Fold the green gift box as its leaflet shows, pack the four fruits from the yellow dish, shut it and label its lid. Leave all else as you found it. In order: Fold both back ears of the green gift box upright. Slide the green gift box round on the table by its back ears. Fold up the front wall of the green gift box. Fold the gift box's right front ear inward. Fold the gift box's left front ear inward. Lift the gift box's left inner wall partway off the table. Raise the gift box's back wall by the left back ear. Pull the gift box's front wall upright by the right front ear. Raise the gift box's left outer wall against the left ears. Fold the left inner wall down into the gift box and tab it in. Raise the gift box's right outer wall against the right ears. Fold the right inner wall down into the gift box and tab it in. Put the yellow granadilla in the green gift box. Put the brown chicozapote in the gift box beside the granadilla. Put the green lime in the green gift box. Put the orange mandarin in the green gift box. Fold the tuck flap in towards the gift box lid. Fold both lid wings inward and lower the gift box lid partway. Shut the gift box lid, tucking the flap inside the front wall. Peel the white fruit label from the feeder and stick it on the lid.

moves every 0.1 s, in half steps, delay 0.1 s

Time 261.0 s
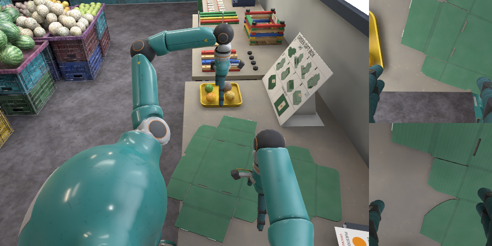C539 R549672369500600500508500600126t500425646i512574647m488574647e539623296 L532648483500600500494500400126t500575645i512426647m488426647e459604488

hold
R500494500e501504502 L500496500
R500482500e503510503 L498484500e497478495
R500468500e503504505 L498468500e496460493
R500456500500500498500e500494508 L500454500500500498500e495454495
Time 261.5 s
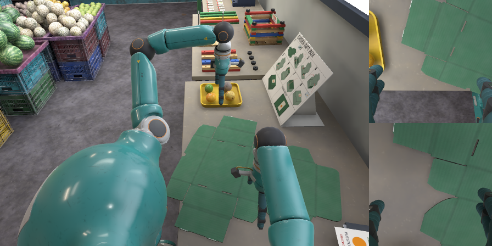C539 R549669369500600499508500600126t500425646i512574647m488574647e539624297 L532645483500600500494500400126t500575645i512426647m488426647e459603487

R500446500e498484510 L500446500e499454498
R500450500e496478507 L500450500e498456500
R500454500e496474507 L500454500e500458500
R500460500e495474505 L500460500e500460502
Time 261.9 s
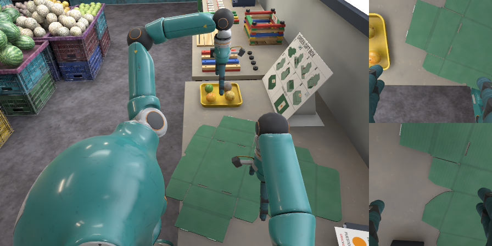C539 R549658369501600500508500600126t500425646i512574647m488574647e539621298 L531634483501600500494500400126t500575645i512426647m488426647e458593487

R500460500e495472505 L498460500e497460503
R500458500e493468504 L500458500e497458503
R500456500e493468504 L500458500e499458504
R500458500e492470506 L500458500e499458504
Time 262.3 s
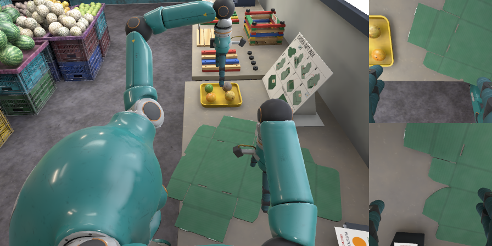C539 R549649369501600500507500600126t500425646i512574647m488574647e537615299 L531625483501600500493500400126t500575645i512426647m488426647e458584487

R500464500e490476506 L502464500e499460504
R500478500e491482504 L502476500e501462506
R502494500e493500504 L502492500500500502500e503474505
R502502500500500502500 L502500500
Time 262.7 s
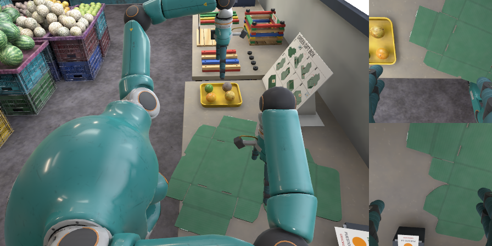C539 R549642369501600500507500600126t500425646i512574647m488574647e535609300 L531618483500600500494500400126t500575645i512426647m488426647e458575488

hold
R500498500
hold
hold
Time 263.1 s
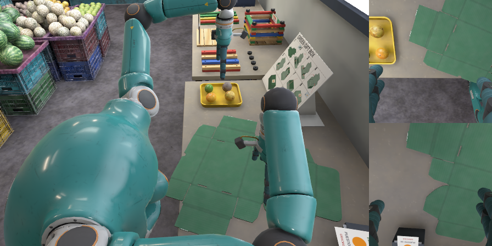C539 R549643369500600499507501600126t500425646i512574647m488574647e535610301 L532619483500600500493500400126t500575645i512426647m488426647e459574488

hold
hold
L500500500
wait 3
B499501500
B498504498
B496507497
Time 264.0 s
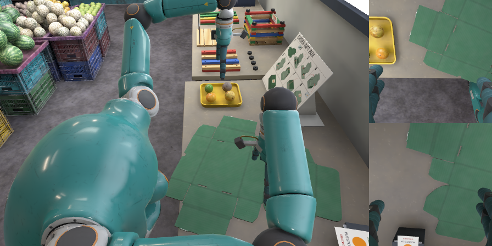C539 R549643369500600499508501600126t500425646i512574647m488574647e535610301 L532619483500600500493500400126t500575645i512426647m488426647e459574489

L500500502 B495510496
B493513495
B491516493
B490519492
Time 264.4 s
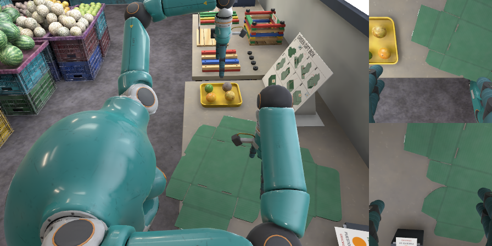C539 R547643372500600499509501600126t500425646i512574647m488574647e532610304 L531619486500600500492500400126t500575645i512426647m488426647e458574492

B489522491
B487525490
B485527489
B484529488
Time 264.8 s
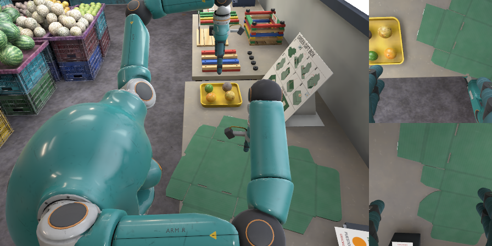C539 R543643379500600499511501599126t500425646i512574647m488574647e527610311 L531619493500600500490500401126t500575645i512426647m488426647e458574501

B484531487
B483533486
B482535486
B481536486
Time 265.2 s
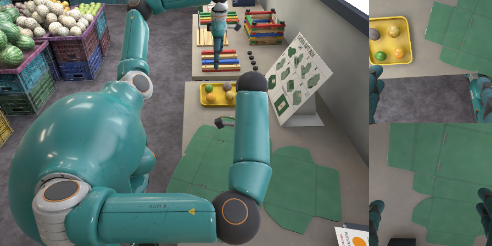C539 R538643389500600499515501599126t500425646i512574647m488574647e519610322 L529619503500600500486500401126t500575645i512426647m488426647e457574514

B480538485
B479539484
B479539484
B479540483
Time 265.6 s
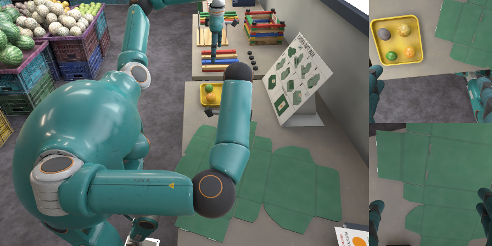C539 R531643401500600499520501598126t500425646i512574647m488574647e509610335 L528619516500600500481500402126t500575645i512426647m488426647e457574530

B479540483
B479540483
R500500500 B479540484
B480539485
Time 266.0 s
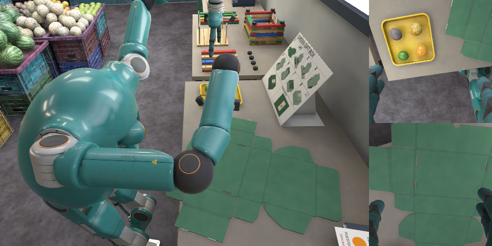C539 R525643414500600499525501597126t500425646i512574647m488574647e500610349 L528619529500600500476500403126t500575645i512426647m488426647e457574547

B480538484
B481537484
B481536485
B482535486
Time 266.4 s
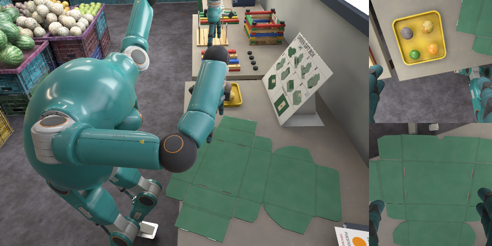C539 R520643427500600499529501596126t500425646i512574647m488574647e492610364 L529619542500600500472500404126t500575645i512426647m488426647e459574563

B482533487
B483531488
B485529488
B486527489
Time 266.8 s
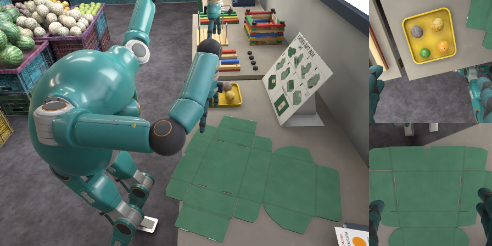C539 R517643439500600499533501594126t500425646i512574647m488574647e486610377 L529619554500600500468500405126t500575645i512426647m488426647e460574577

B487524490
B488521491
B490518492
B492516494
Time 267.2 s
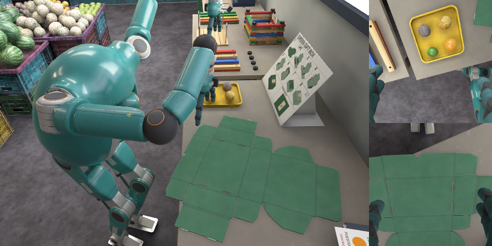C539 R514643448500600499536501593126t500425646i512574647m488574647e481610386 L530619562500600500465500406126t500575645i512426647m488426647e462574588

B494513495
B495510496
B496507497
hold
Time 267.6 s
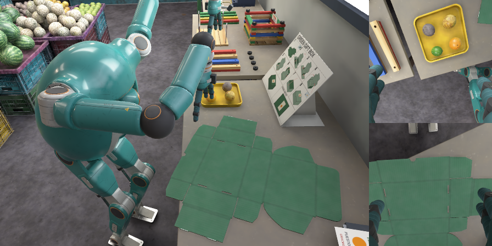C539 R513643453500600499537501593126t500425646i512574647m488574647e479610391 L531619566500600500463500407126t500575645i512426647m488426647e463574593

hold
hold
hold
hold
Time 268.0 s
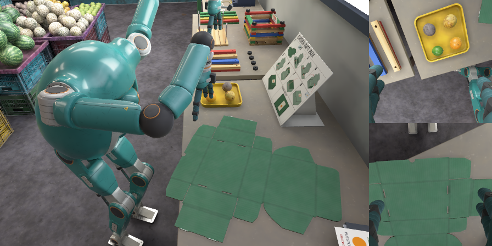C539 R513643453500600499538501593126t500425646i512574647m488574647e479610392 L531619566500600500463500407126t500575645i512426647m488426647e463574594

hold
Rt500508500i500492500m500492500 L517520465496500501500t500492500i500509500m500509500
Rt500512500i500488500m500488500 L533540430493500503500t500488500i500512500m500512500
Rt500511500i500489500m500489500 L540550417491500504500t500489500i500511500m500511500
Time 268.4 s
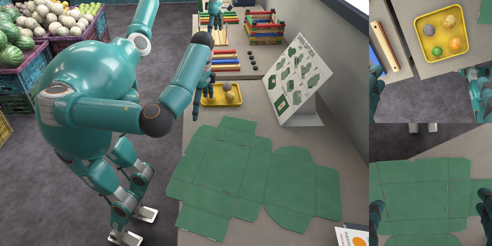C539 R512643453500600499538501593126t500427646i512571647m488571647e479610392 L532620564500600499463499407126t500573646i512429647m488429647e465575594

Rt500508499i500490499m500490499 L540548419491500504500t500491500i500511500m500511500
Rt500507500i500489500m500489500 L538548419491500502500t500493500i500511500m500511500
Rt500506500i500489500m500489500 L538548417491498502500t500494500i500511500m500511500
Rt500506500i500488500m500488500 L540546417491498502500t500494500i500511500m500511500
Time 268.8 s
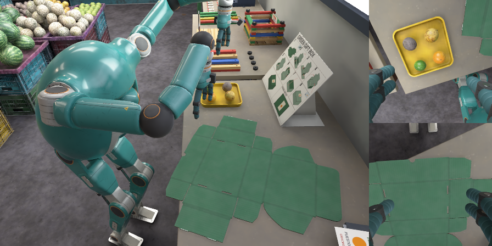C539 R513643453500600499538501593098t500441646i512556647m488556647e479610392 L541631546496600493463492407098t500559646i512444647m488444647e485591594

Rt500507500i500489500m500489500 L540546417491500502500t500494500i500511500m500511500e579576455
Rt500508500i500489500m500489500 L538548417491500504500t500493500i500511500m500511500e563550453
Rt500508500i500488500m500488500 L538548417489500504500t500492500i500511500m500511500e552534453
Rt500509500i500488500m500488500 L538546417489500502500t500491500i500512500m500512500
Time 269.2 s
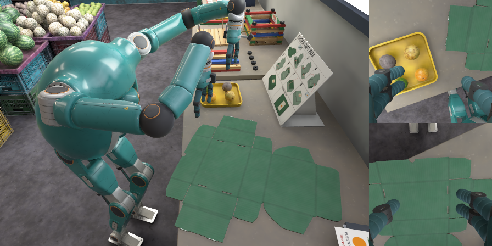C539 R513643453500600499538501593076t500449646i512542647m488542647e479610392 L549641527494599486464485408077t500552646i512457647m488457647e503609585

Rt500509500i500489500m500489500 L538548417491500502500t500491500i500512500m500512500
Rt500509500i500495500m500495500 L538546417491500502500t500491500i500505500m500505500
Rt500511500i500496500m500496500 L538548417491500502500t500490500i500504500m500504500
Rt500512500 L538548419491500502500t500489499
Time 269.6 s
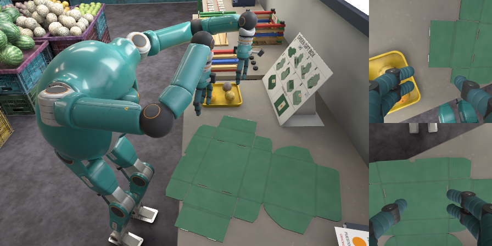C539 R513643453500600499538501593053t500459646i512530647m488530647e479610392 L557651509491598480464478409054t500541646i512470647m488470647e513617572

Rt500507498i500492498m500492498 L540548417489500504500t500496499i500506499m500506499
Rt500503500i500499500m500499500 L538550417491500504500t500488497i500512497m500512497
Rt500502500i500501500m500501500 L538548417491498502500t500497499i500502499m500502499
L538548417491498502500t500498501i500496501m500496501
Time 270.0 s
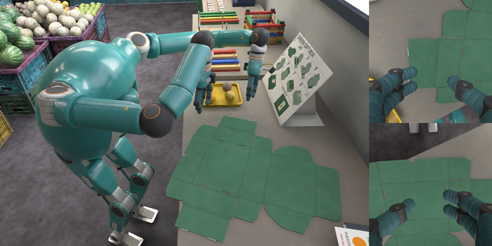C539 R513643453500600499538501593038t500470645i512525646m488525646e479610392 L566662491489596474465471411037t500531645i512476646m488476646e521625557

L538548417491500502500
L538548417491500502500
L535546422491500502500
L520528451
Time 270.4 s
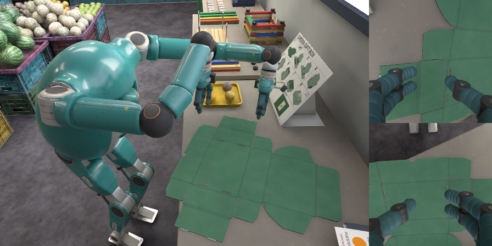C539 R513643453500600499538501593039t500471645i512528647m488528647e479610392 L574673473486594468466465413039t500529646i512473647m488473647e525630538

hold
hold
hold
hold
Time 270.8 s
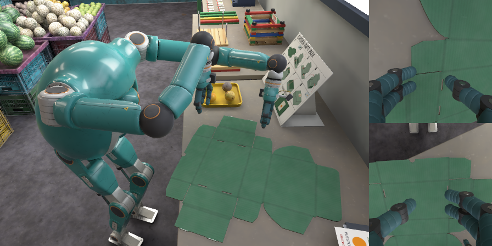C539 R513643453500600499538501593039t500471645i512528647m488528647e479610392 L576676467486593466466463413039t500529646i512472647m488472647e525630531

R502502500
R506504501502500499500
R511508505505502495500
R518512504508502494500 L502500500
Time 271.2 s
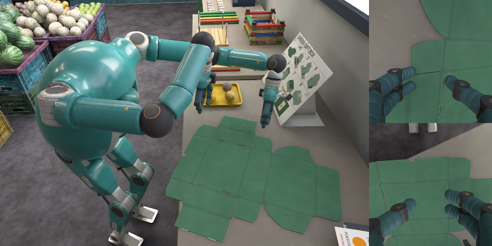C539 R513643453500600500538500593039t500471645i512528647m488528647e479611392 L576676467487593466466463413039t500529646i512472647m488472647e525630532

R525516506510502492500
R531518507513502489500e495512486
R537522509516502485500e494514482
R543524508516502483500e494520484
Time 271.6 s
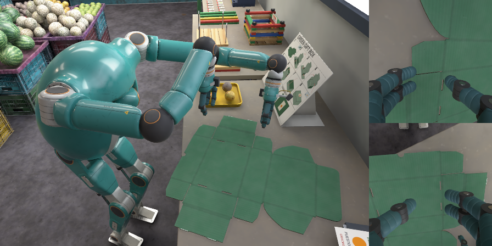C539 R518647455507600507539491592039t500471645i512528647m488528647e478613390 L577676467487593466466463413039t500529646i512472647m488472647e525630531

R550526506517502481500e492526482
R554524505520502478500e491528479
R559528504521502474500e489534477
R564526501520502470500e487534476
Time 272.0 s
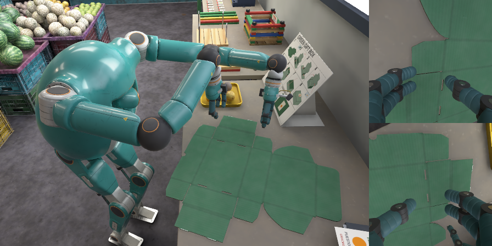C539 R529652456520596520538474589039t500471645i512528647m488528647e477618387 L577676467487593466466463413039t500529646i512472647m488472647e525630531

R566524497520502468500e486534474
R567522493519500465500e482536473
R566518489517498461500e480540473
R565514485516498459500e476542472
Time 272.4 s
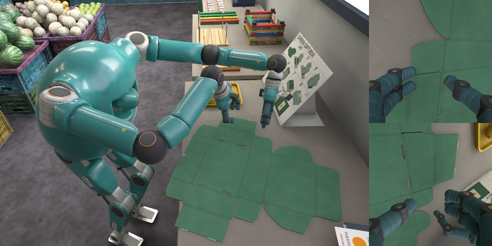C539 R544657456542585532530454584039t500471645i512528647m488528647e474626381 L577676467487593466466463413039t500529646i512472647m488472647e525630531

R560516479515496456500e474544471
R555510478513494454500e470542470
R547510476512492451500e468544470
R537506476508490450500e466546471
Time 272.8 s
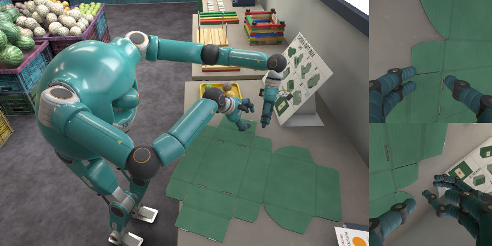C539 R558660452564564542509439579039t500471645i512528647m488528647e468635376 L577676467487593466466463413039t500529646i512472647m488472647e525630531

R527500473504488448500e466544471
R519490472499486442500e463538473
R515478471492484438500e466532478
R515460471485484433500e473522483
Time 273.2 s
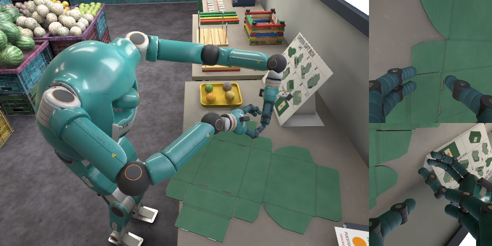C539 R564659447579535550478440577039t500471645i512528647m488528647e461643369 L577676467486593466466463413039t500529646i512472647m488472647e525630531

R513446470475482424500e481514485
R508434475464480419500
R498438481455478420500
R489450487449476422500e499492496
